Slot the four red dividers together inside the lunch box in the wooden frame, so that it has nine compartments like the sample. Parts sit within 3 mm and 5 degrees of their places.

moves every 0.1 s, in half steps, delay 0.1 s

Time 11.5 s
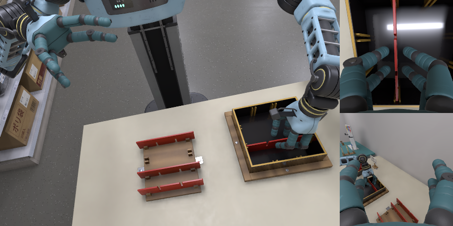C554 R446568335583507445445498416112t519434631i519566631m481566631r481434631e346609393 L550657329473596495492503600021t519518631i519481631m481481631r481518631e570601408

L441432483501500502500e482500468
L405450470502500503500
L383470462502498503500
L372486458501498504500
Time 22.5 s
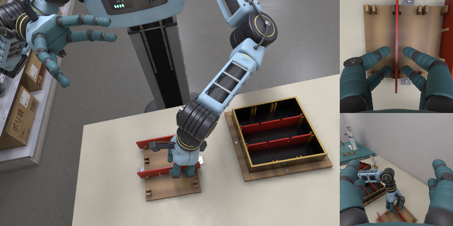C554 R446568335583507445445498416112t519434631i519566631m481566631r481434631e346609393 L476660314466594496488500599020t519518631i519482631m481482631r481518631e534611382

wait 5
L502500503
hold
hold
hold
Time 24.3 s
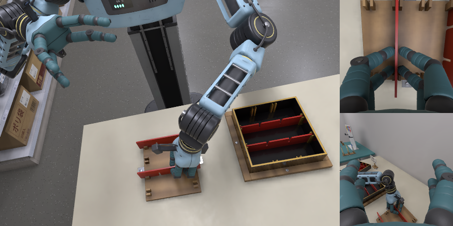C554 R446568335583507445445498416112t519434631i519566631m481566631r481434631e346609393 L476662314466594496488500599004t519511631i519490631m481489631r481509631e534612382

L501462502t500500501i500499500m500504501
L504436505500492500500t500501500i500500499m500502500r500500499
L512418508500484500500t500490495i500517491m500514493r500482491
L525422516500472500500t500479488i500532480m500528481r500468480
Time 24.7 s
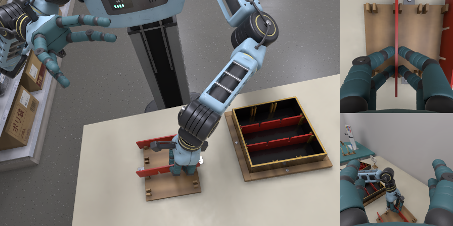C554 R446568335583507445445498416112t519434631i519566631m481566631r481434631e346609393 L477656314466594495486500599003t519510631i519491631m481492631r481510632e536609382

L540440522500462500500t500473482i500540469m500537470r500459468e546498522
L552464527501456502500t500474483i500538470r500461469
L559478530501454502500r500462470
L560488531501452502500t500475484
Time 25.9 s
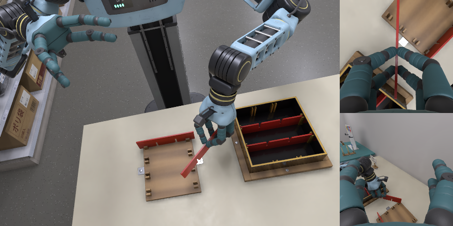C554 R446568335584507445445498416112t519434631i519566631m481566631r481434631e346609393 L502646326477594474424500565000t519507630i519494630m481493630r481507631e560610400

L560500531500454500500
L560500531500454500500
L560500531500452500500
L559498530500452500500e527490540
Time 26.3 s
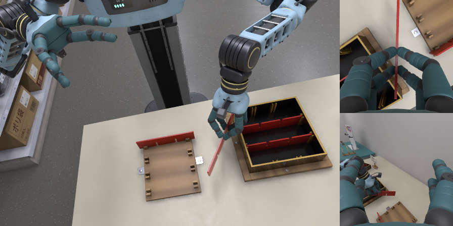C554 R446568335583507445445498416112t519434631i519566631m481566631r481434631e346609393 L513646332486594468408499539000t519507630i519494630m481493630r481507631e567607410

L559500530502452499500
L559498530502452499500
L562500530502452499500
L567502533500454500500
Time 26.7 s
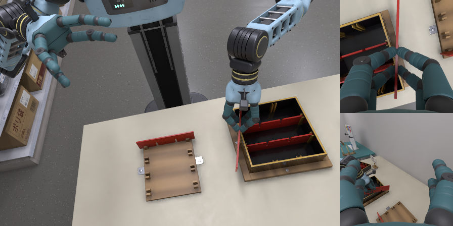C554 R446568335583507445445498416112t519434631i519566631m481566631r481434631e346609393 L523645336495594466401500512000t519507630i519494630m481493630r481507631e572605417

L571506535500458500500
L564512533500470500500
L552518527
L532516518
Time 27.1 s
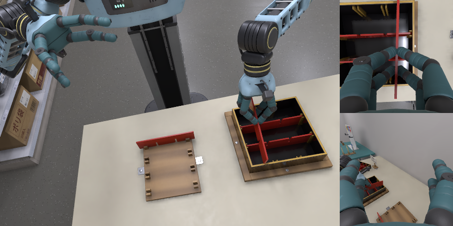C554 R446568335583507445445498416112t519434631i519566631m481566631r481434631e346609393 L535647342503594466401499490000t519507630i519494630m481493630r481507631e576598425

hold
hold
hold
hold
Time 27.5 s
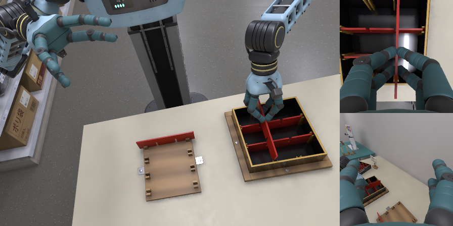C554 R446568335583507445445498416112t519434631i519566631m481566631r481434631e346609393 L538649343503594466401499489000t519507630i519494630m481493630r481507631e577597426

L500498503500498500500
hold
L500496503496498498500
L500494503490498497500
L498496504486498496500
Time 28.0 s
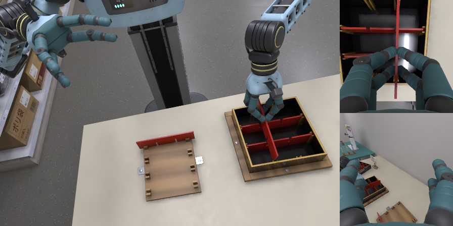C554 R446568335583507445445498416112t519434631i519566631m481566631r481434631e346609393 L538648343504594465401500488000t519507630i519494630m481493630r481507631e577596427

L498498507482498496500
L499502506482498496500
L499502506483498498500
L500502503t500476485r500462469
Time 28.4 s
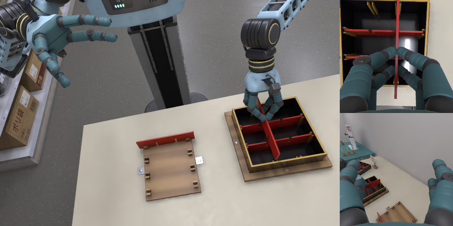C554 R446568335583507445445498416112t519434631i519566631m481566631r481434631e346609393 L538648344507590457401501486000t519507630i519494630m481493630r481507631e579593430

L498500504494500499500
L498500501
hold
hold
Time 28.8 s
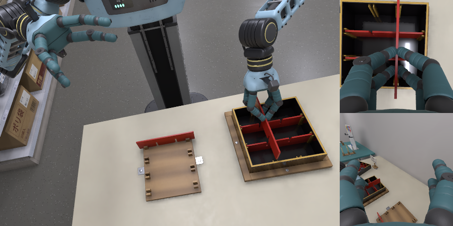C554 R446568335583507445445498416112t519434631i519566631m481566631r481434631e346609393 L538649344507588454401501486000t519507630i519494630m481493630r481507631e579592430

hold
L500498503
L500500503
L500508503
L498516504
L498524504
L500530503
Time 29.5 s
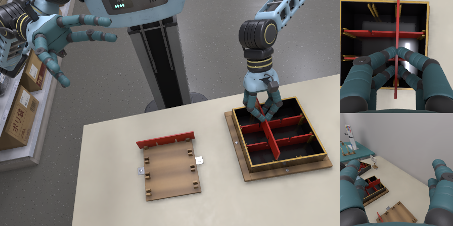C554 R446568335583507445445498416112t519434631i519566631m481566631r481434631e346609393 L538650344507588453401501486000t519507630i519494630m481493630r481507631e579593430

L500540503
L498548501
L498550504499500498500
L500548503500500500500
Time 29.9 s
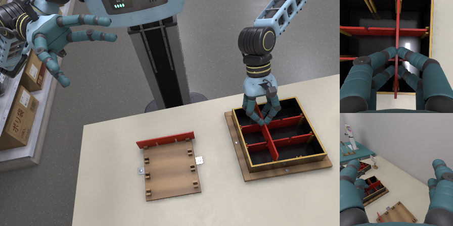C554 R446567335583507445445498416112t519434631i519566631m481566631r481434631e346609393 L537656344507588453401501486000t519507630i519494630m481493630r481507631e578596430

L500540503503500500500
L500532500506500501500
L501524502
L501518502506500501500
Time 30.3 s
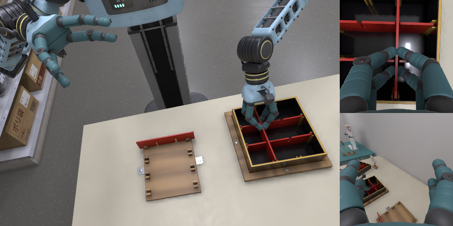C554 R446568335583507445445498416112t519434631i519566631m481566631r481434631e346609393 L538662344507588454401501486000t519507630i519494630m481493630r481507631e577599430

L500512503506500501500
hold
hold
hold
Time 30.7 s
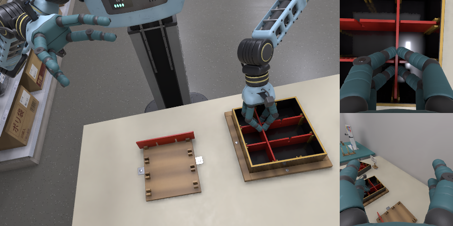C554 R446567335583507445445498416112t519434631i519566631m481566631r481434631e346609393 L537663344507589455401501486000t519507630i519494630m481493630r481507631e577599430

hold
L500506503500500500500t500487494i500521488m500520488r500478487
L500500503496500501500t500501500i500501500m500501500r500501500
L500498503t500502500i500498500m500498500r500502500
L500494503497500500500t500504500i500496500m500496500r500504500
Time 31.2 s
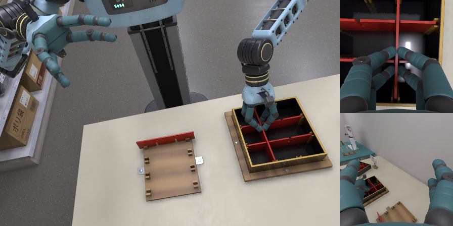C554 R446568335583507445445498416112t519434631i519566631m481566631r481434631e346610393 L538663344507588453401501486001t519509630i519493631m481492631r481509631e577599430

L500478503t500508500i500490500m500491500r500509500
L498458504t500510501i500489500m500490500r500510500
L491434502500504500500t500506501i500492500m500493500r500507500
L481422502500512500500
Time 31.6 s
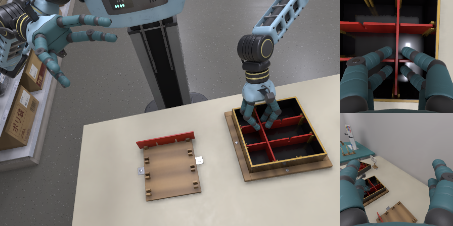C554 R446568335583507445445498416112t519434631i519566631m481566631r481434631e346609393 L537657344507588453401501487019t519518631i519483631m481483631r481517631e578596430

L463432499503524500500
L448452498504536499500
L436472497506546501500
L433482497506550501500
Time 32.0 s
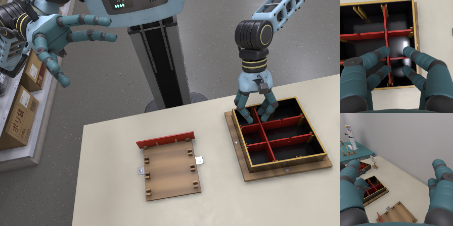C554 R446568335583507445445498416112t519434631i519566631m481566631r481434631e346609393 L530648343499589454400501504020t519518631i519482631m481482631r481518631e578596428

L432490498506550501500
L432494498504550499500
L432498498504550499500
L433498497504550499500
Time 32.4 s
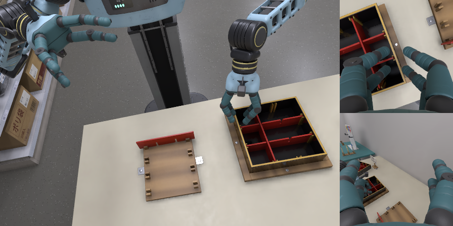C554 R446568335583507445445498416112t519434631i519566631m481566631r481434631e346609393 L520647343489590458404501528020t519518631i519482631m481482631r481518631e576600425

L432498495504550499500
L432498495503550498500
L431498496503550498500
L432498498503550498500
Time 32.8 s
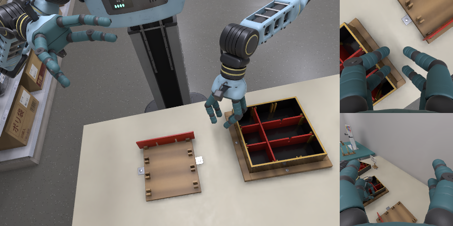C554 R446568335583507445445498416112t519434631i519566631m481566631r481434631e346609393 L509647341479591466416501554020t519518631i519482631m481482631r481518631e572605418

L432498498503550498500
L432500498505550496500
L432498498505550496500
L431498496502550496500
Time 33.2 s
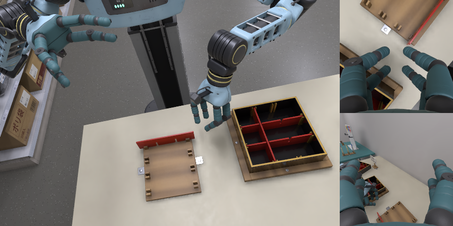C554 R446568335583507445445498416112t519434631i519566631m481566631r481434631e346609393 L496647341471593477437501578020t519518631i519482631m481482631r481518631e564610407

L431500496502550496500
L433502497502550496500
L433504497502548496500
L432510498502548496500
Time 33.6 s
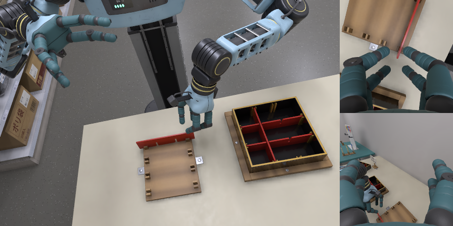C554 R446568335583507445445498416112t519434631i519566631m481566631r481434631e346609393 L485648340468594487462500593020t519518631i519482631m481482631r481518631e557612398

L432522498502546496500
L436536497501542494500
L453546499500530497500
L474552500
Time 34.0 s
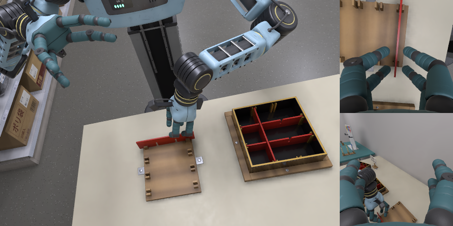C554 R446568335583507445445498416112t519434631i519566631m481566631r481434631e346609393 L475652339469595495484500599020t519518631i519482631m481482631r481518631e550613393

L491550502
L500544503
L502532503498500501500
L501516502
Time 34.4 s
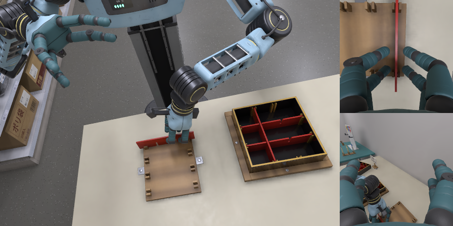C554 R446568335583507445445498416112t519434631i519566631m481566631r481434631e346609393 L473660339469595497488500599020t519518631i519482631m481482631r481518631e547616392

hold
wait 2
L500504503t500495500i500504500m500504500r500495500
L500506503
L500508503t500495500
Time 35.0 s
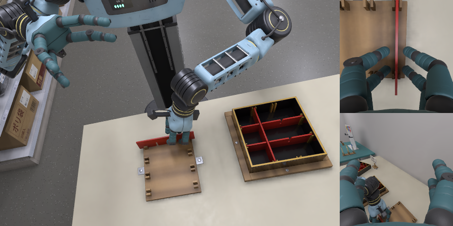C554 R446568335583507445445498416112t519434631i519566631m481566631r481434631e346609393 L473662339468595496488500599017t519516631i519483631m481483631r481516631e547616393

L501506502t500495500i500504500m500504500r500495500
Lt500495500i500504500m500504500r500495500
Lt500495500i500504500r500495500
Lt500495500i500504500m500504500r500495500
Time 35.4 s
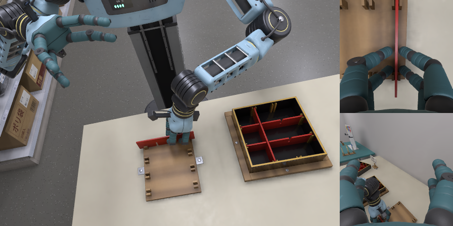C554 R446568335583507445445498416112t519434631i519566631m481566631r481434631e346609393 L473663339469595496488500599006t519510631i519488631m481488631r481511631e547617393

L500494503t500495500i500504500m500504500r500495500
L500480503t500498500i500504500r500495500
L502462503t500495497i500507497m500507497r500492496e498494494
L508434504500494500500t500485491i500523487m500523487r500477486
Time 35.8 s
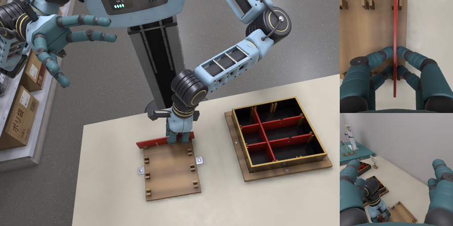C554 R446568335583507445445498416112t519434631i519566631m481566631r481434631e346609393 L473662339468595496488500599001t519507632i519489631m481490631r481508632e547616393

L518414504502484499500t500475484i500535475m500535475r500466474
L538420506502472499500t500474482i500537471m500537471r500464470
L556440507502462499500t500475483r500465471
L572466507500456500500
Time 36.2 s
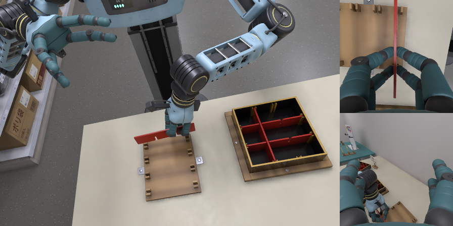C554 R446568335583507445445498416112t519434631i519566631m481566631r481434631e346609393 L476650339469595494481500598000t519505630i519491630m481492630r481505630e549614392

L577482508500452500500r500465472
L580492508500452500500
L580496508500452500500
L580498508500452500500
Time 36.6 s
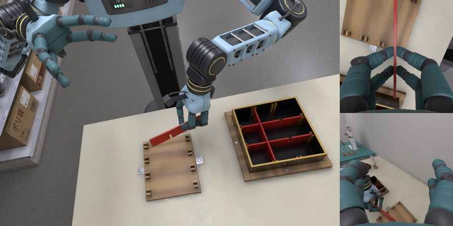C554 R446568335583507445445498416112t519434631i519566631m481566631r481434631e346609393 L488646340472595486456500590000t519505630i519491630m481492630r481505630e558611399

L577500508500452500500
L577500508502452499500
L577500508502452499500
L577498508502452499500
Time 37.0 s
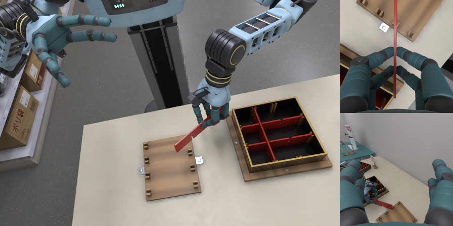C554 R446568335583507445445498416112t519434631i519566631m481566631r481434631e346609393 L501646341476595479433500575000t519505630i519491630m481492630r481505630e566608407

L580498508500452500500
L579500509500452500500
L577500508500452500500
L577500508500452500500
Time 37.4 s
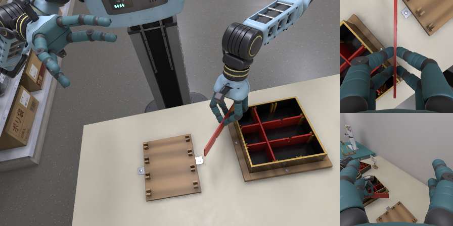C554 R446568335583507445445498416112t519434631i519566631m481566631r481434631e346609393 L516646342484595473414500551000t519505630i519491630m481492630r481505630e573602417

L577498508500452497500
L577498508500452497500
L577498508500450497500
L579500506500450500500t500476485
